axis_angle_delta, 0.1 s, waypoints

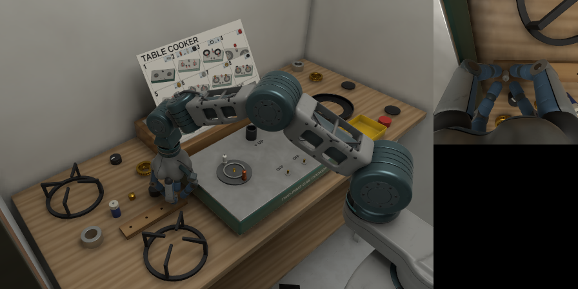R 671 211 45, 0 0 -100, 71 71 0, 26, tips 0 -23 157, 23 0 158, 0 22 157, -23 0 157. Base. Camera 24 579 832, 60 -49 -64, -64 -76 -2

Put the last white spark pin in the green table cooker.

position: 0.0 0.0 -0.6; rotation: 0.43 -0.90 -0.05 0.1; gripper: 2.7; thumb: 0.0 -0.1 0.0; index: 0.1 0.0 -0.1; middle: 0.0 0.0 -0.1; ring: 0.1 0.0 0.0
